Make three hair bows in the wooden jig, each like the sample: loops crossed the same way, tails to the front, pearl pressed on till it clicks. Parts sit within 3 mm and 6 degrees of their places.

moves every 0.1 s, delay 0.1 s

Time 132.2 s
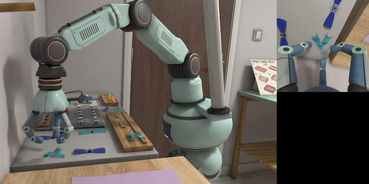C511 R442569399500600500508500400048t500461642i524514633m476514633e495473461

R497501499t500510493i497498500m503498500
R497500499t500508497
R497500500t500506499
R497501500t500503501
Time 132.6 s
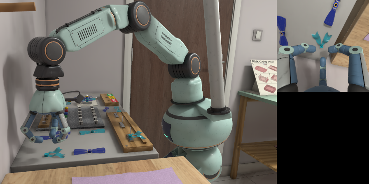C511 R441569398500600500508500400033t500473633i520512633m480512633e494475460

R497502499t500499500i492495495m508495495
R498502499t500502500i500500499m500499500
R498502499i501501500m499501500
R498502499m496502502
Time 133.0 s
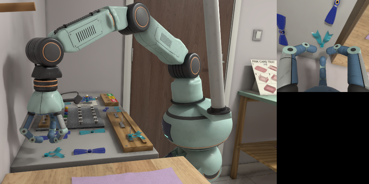C511 R440569398500600500508500400027t500475633i517509631m483509631e493476460

R498503499
R498503500
R498503500
R498503499i500500501
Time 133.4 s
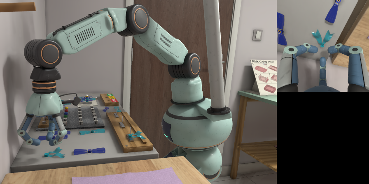C511 R439571398500600500508500400030t500477633i520511632m480511632e493478459

R499503499
R499503500
R499503500
R500503500
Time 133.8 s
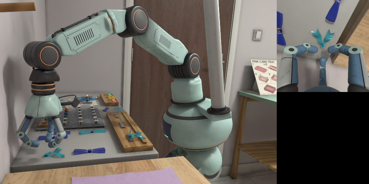C511 R438572398500600500508500400030t500477633i520511633m480511632e492479459

R500503500
R500503500
R499503500
R499504500
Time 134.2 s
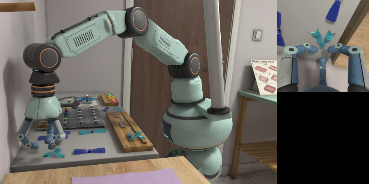C511 R438573398500600500508500400030t500477633i520511633m480511632e492479459

R500503500
R500503500
R500503500
R500504500
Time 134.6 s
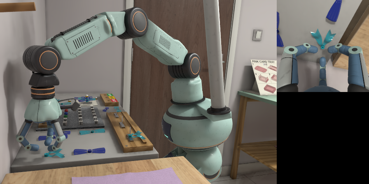C511 R438575398500600500508500400030t500477633i520511633m480511632e492480458

R500503500
R500503500
R500503500
hold
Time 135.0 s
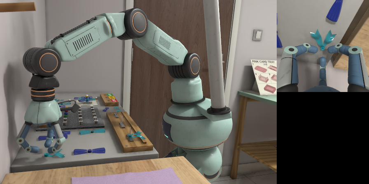C511 R438576398500600500508500400030t500477633i520511633m480511632e492481458

hold
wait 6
R500503500500502500500
R500506500500504500500
R499508500500504500500
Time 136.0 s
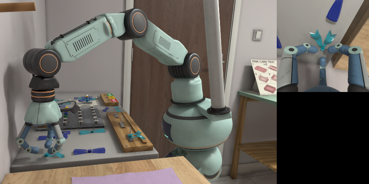C511 R438577398500600500507500400030t500477633i520511633m480511632e492481458

R499509500500504500500
R500507500
R500504500
R500502500
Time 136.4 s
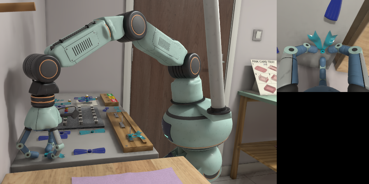C511 R438580398500600500502500400030t500477633i520511633m480511632e491483458

hold
Rt500505500i495497500m504498501
Rm504498500
Rt500505500m504498500
Rt500504500i495497500m505498500
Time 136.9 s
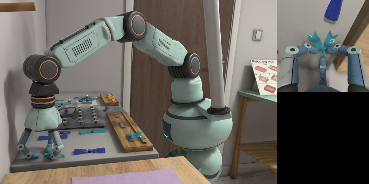C511 R438581398500600500502500400024t500480633i517510633m482510633e491483458

Ri495497500m504498500
Rt500504500m504497500
Rt500505500i495497500m505497500
Rt500505499i495496499
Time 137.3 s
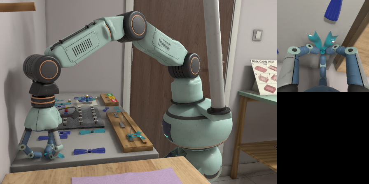C511 R438580398500600500502500400016t500483633i513508633m487508633e491483458

Rt500506499i495496499m505498500
R500502500t500506499i494495499m505497500
Rt500506499m505497500
Rt500507498i494495498m501499499
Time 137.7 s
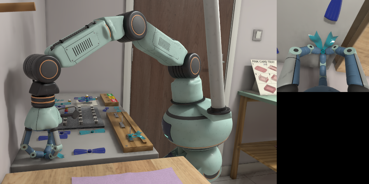C511 R438580398500600500502500400010t500486634i512508634m492505633e491483458

Rt500503497i497496497m502499498
hold
hold
hold
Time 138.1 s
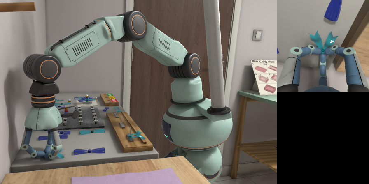C511 R438580398500600500502500400007t500487634i511508634m493504633e491483458

Ri497497498
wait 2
R500500500
R500499500
R500497500
R500494500
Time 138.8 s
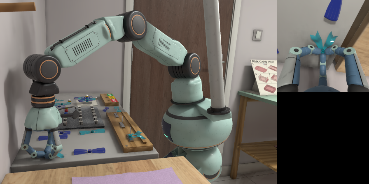C511 R438580398500600500502500400007t500487633i511508634m493504633e491483458

R500491500
R500490500
R500491500
R500494500
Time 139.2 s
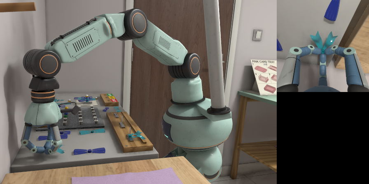C511 R438576398500600500502500400007t500487633i511508634m493504633e491481458

R500497500
hold
hold
hold
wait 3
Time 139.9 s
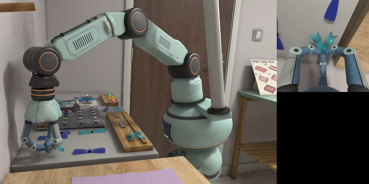C511 R438575398500600500502500400007t500487633i511508634m493504633e492481458

R500494500
R500487500
R501478501
R503472503500501500500
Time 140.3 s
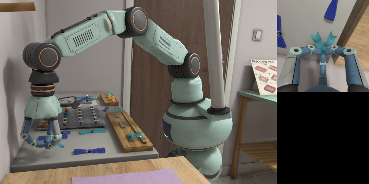C511 R438572398500600500502500400007t500487633i511508634m493504633e492479459

R506472507
R509476510501501500500
R512481513
R514486516500501499500
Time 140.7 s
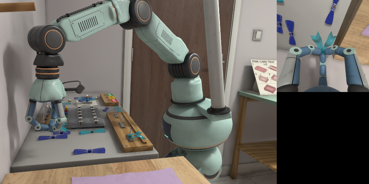C511 R441560401500600500500500400007t500487633i511508634m493504633e495471462

R517492520
R521496524500502500500
R528498530
R535499538500502500500
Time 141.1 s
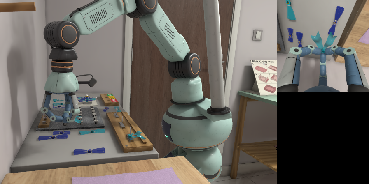C511 R449557411500600500498500400007t500487633i510508634m493504633e500460469

R539500544501503499500
R542500547501503499500
R543500547501503499500
R542500546500503499500
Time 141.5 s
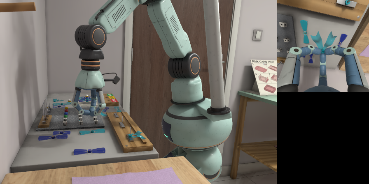C511 R466557430500600500494500400007t500487633i510508634m493504633e509445483

R539500542500503499500
R535501538501502500500
R529503532
R523506526501501499500
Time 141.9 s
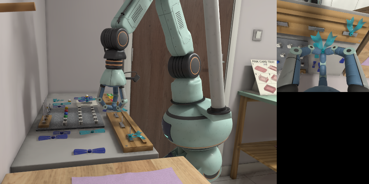C511 R481557448499600500491499400007t500487633i510507634m493504633e520435496

R516511518
R510514511
R505512505
R502508502500501500500
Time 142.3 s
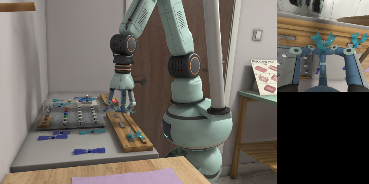C511 R487562455500600500490500400007t500487633i510507634m493504633e523433499

R500505501
hold
hold
hold
hold
